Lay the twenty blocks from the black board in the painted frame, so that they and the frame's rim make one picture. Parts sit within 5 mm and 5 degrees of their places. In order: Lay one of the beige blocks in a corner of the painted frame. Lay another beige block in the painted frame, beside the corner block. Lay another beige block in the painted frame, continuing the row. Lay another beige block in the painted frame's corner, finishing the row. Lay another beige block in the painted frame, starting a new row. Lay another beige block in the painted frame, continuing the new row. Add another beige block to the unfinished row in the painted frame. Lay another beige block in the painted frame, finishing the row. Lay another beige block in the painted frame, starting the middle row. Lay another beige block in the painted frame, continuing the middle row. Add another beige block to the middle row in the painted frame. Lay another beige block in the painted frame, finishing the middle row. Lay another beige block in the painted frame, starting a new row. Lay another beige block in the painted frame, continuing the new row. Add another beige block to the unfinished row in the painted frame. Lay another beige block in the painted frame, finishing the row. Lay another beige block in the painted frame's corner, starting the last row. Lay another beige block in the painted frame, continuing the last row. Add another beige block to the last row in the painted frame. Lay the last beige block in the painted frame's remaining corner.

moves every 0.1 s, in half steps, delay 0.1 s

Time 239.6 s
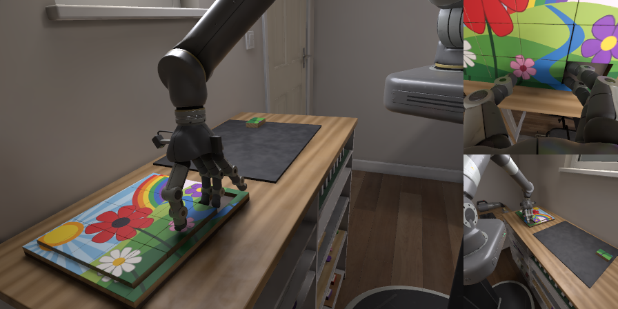C522 R475584396499599485553513583096t500439676i530559678m500559678r470625657e555457401

R507460535500482500500
R514468565503468500500
R520480597503452500500
R524490619503440500500
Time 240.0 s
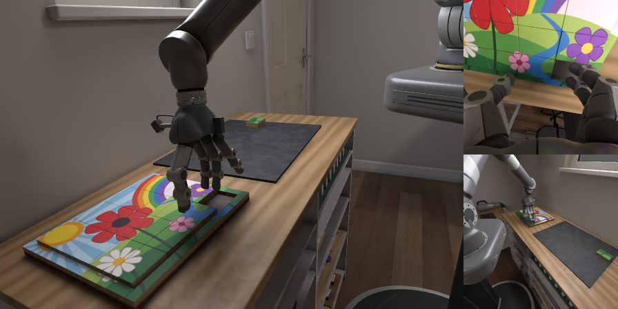C522 R477577403501599486542513590101t500437676i530561678m500561678r470625657e556451406

R527498632503434500500
R529500636504432501500
R530498634504432501500
R528498633504432501500
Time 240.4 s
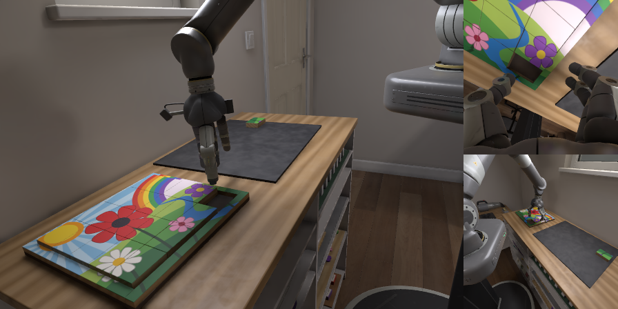C522 R483576432506599490494510599101t500437676i530561678m500561678r470625657e555446422

R527500635504430501500
R530500634503430502500
R530500634503432502500e509492569
R530498634503432502500e509496569
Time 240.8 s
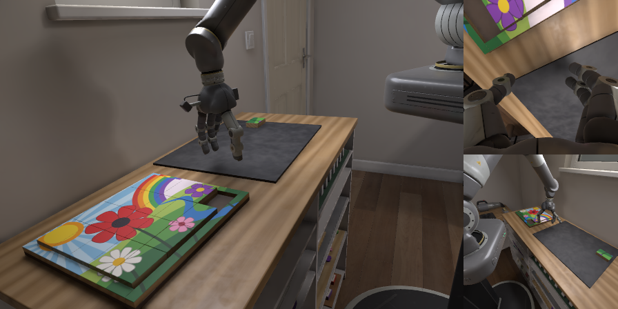C522 R489576462508600496443507582101t500437676i530561678m500561678r470625657e555443439

R528498633500432503500e514496575
R528500633500432503500e518498580
R530500637502432504500
R529498636502432504500
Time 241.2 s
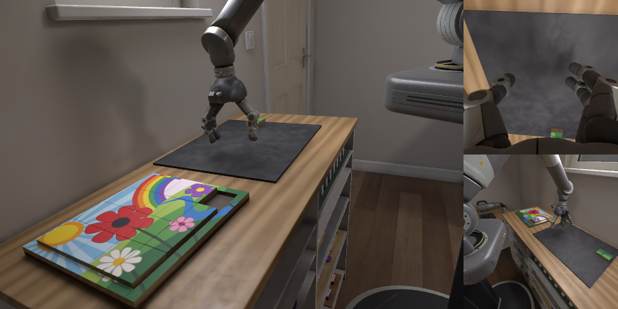C522 R495575492506600501409505542101t500437676i530561678m500561678r470625657e558442457

R530498634499432504500
R530500634498432503500
R530500637498432503500
R530500634498432503500
